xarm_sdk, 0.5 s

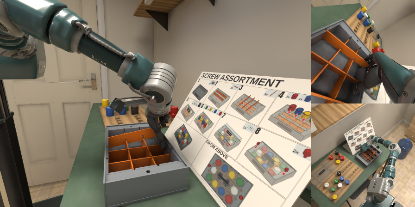R 487 -481 937, 27 1 -96, 17 98 6, 66, tips 15 -8 124, 16 102 125, 6 44 75, -10 40 66, -21 39 59. Base. Camera 284 -881 1162, 42 88 -25, 91 -42 3
arm.set_servo_cartesian([486.5, -481.1, 937.0, 176.7, 15.1, 169.2])
arm.set_gripper_position(586)
arm.move_thumb(14.9, -8.4, 124.1)
arm.move_index(15.6, 101.5, 124.8)
arm.move_middle(5.5, 44.1, 74.6)
arm.move_ring(-10.2, 40.3, 66.1)
arm.move_little(-21.4, 39.1, 59.2)
base.move(0.0, 0.0, 0.0)

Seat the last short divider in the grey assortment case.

arm.set_servo_cartesian([486.7, -483.8, 922.3, 178.8, 13.8, 169.3])
arm.set_gripper_position(585)
arm.move_thumb(14.9, -7.7, 124.7)
arm.move_index(15.0, 101.1, 125.5)
arm.move_middle(5.7, 43.0, 76.6)
arm.move_ring(-10.2, 40.3, 65.8)
arm.move_little(-21.1, 39.1, 59.2)
base.move(0.2, 0.0, 0.0)
